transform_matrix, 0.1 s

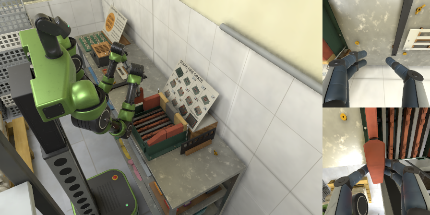R 418 161 234, 0 -5 -100, 1 -100 5, 24, tips 0 -21 145, 12 21 146, -12 21 146. L 484 431 246, 29 -3 -96, 10 99 0, 43, tips 0 30 145, 12 -29 146, -12 -29 146. Base. Camera 24 -911 1247, 34 62 -71, 88 -48 1
right matrix: 1.000 0.011 -0.004 0.418 0.011 -0.998 -0.054 0.161 -0.005 0.054 -0.999 0.234; gripper: 0.024; thumb: 0.000 -0.021 0.145; index: 0.012 0.021 0.146; middle: -0.012 0.021 0.146
left matrix: -0.951 0.102 0.291 0.484 0.096 0.995 -0.033 0.431 -0.293 -0.004 -0.956 0.246; gripper: 0.043; thumb: 0.000 0.030 0.145; index: 0.012 -0.029 0.146; middle: -0.012 -0.029 0.146
base: 0.000 0.000 0.000

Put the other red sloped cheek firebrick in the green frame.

right matrix: 1.000 0.011 -0.003 0.417 0.011 -0.998 -0.054 0.161 -0.004 0.054 -0.999 0.211; gripper: 0.010; thumb: 0.000 -0.001 0.138; index: 0.012 0.004 0.140; middle: -0.012 0.003 0.139
left matrix: -0.951 0.102 0.291 0.484 0.096 0.995 -0.034 0.431 -0.293 -0.004 -0.956 0.246
